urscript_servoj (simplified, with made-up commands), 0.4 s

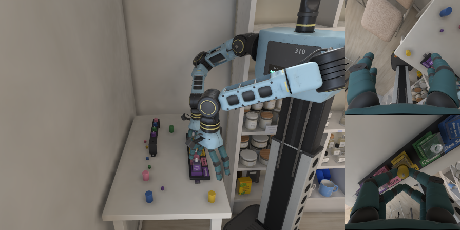R joints 0 67 -37 122 -130 75 28, 309 -290 91, -1 0 -100, -95 -30 0, 14, tips 18 -14 129, 19 16 130, -19 5 126, -19 -4 126. L joints 101 3 -120 68 -68 67 -32, 520 0 242, 0 0 -100, 0 -100 0, 112, tips 19 66 131, 19 -66 131, -19 -66 131, -19 66 131. Torso joints 895. Base. Camera 958 430 741, -51 -73 -46, -81 59 -4
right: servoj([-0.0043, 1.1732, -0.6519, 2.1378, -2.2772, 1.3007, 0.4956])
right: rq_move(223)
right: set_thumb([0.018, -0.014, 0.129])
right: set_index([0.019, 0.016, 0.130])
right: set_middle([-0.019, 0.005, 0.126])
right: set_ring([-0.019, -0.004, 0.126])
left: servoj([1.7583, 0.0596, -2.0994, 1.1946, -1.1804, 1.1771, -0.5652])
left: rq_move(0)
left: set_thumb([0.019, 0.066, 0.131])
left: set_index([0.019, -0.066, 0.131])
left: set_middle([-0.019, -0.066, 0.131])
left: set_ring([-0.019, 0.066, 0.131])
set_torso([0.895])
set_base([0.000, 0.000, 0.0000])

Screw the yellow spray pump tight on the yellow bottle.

right: servoj([-0.1056, 1.0227, -0.4543, 2.0796, -2.3300, 1.4119, 1.4664])
right: rq_move(255)
right: set_thumb([0.018, 0.017, 0.110])
right: set_index([0.019, -0.030, 0.092])
right: set_middle([-0.019, -0.029, 0.097])
right: set_ring([-0.019, 0.028, 0.097])
left: servoj([1.7581, 0.0589, -2.0994, 1.1936, -1.1802, 1.1775, -0.5654])
set_base([0.000, 0.000, -0.0002])
